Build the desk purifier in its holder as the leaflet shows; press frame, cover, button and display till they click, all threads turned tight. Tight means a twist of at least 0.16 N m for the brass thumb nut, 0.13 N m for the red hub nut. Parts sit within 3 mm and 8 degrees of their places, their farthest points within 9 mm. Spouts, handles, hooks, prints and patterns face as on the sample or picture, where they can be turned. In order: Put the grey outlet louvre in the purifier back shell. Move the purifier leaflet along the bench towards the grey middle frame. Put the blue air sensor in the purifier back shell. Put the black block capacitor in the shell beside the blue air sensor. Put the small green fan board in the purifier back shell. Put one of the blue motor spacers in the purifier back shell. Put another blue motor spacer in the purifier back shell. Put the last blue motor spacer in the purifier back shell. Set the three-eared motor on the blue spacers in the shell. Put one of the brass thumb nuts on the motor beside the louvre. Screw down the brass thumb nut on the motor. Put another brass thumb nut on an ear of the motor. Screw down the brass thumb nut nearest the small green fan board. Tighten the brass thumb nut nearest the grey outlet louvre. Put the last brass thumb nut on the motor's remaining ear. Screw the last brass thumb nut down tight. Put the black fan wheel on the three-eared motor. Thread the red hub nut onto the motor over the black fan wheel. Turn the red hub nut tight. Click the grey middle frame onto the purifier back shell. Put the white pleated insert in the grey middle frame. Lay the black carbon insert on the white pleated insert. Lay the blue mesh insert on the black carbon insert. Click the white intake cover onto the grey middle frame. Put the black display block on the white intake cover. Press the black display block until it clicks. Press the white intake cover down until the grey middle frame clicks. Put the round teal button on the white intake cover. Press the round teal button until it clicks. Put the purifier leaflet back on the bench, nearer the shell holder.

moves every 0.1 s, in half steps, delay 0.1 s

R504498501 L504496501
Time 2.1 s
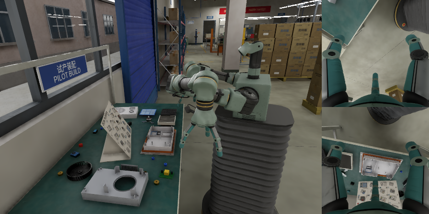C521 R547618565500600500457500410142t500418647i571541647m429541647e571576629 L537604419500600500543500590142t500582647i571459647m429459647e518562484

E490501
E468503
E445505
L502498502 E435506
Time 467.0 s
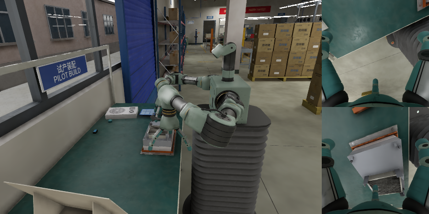C521 R499647584499600501553501415142t500403637i583548638m417548637e527592644 L507624452501600500506500600142t500599636i586450635m414451636e544575393

R529520670500538498500
R529520670500538500500
R531520669500540500500
R531518667500540500500
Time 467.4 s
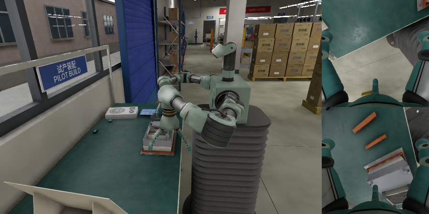C521 R502650608500600500536500407142t500403637i583548638m417548637e549594661 L507624452501600500506500600142t500599636i586450635m414451636e544575393

R531520667500540500500
R528520666502540500500
R528520666502540500500
R528518664502540500500
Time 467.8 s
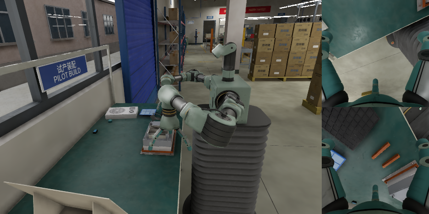C521 R508654639500600500511500401142t500403637i583548638m417548637e569594670 L507624452501600500506500600142t500599636i586450635m414451636e544575393

R528520658500538502500
R524526626500530502500
R517532587500520502500
R510538545
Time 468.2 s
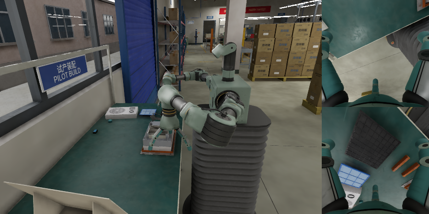C521 R512658663500600499491499400142t500403637i583548638m417548637e581594673 L507624452501600500506500600142t500599636i586450635m414451636e544575393

R504536518502504500500
R502526504
R502512498
hold
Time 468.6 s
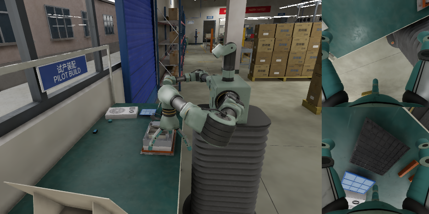C521 R512663667500600500488500401142t500403637i583548638m417548637e582595673 L507624452501600500506500600142t500599636i586450635m414451636e544575393

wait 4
R500496496
hold
hold
hold
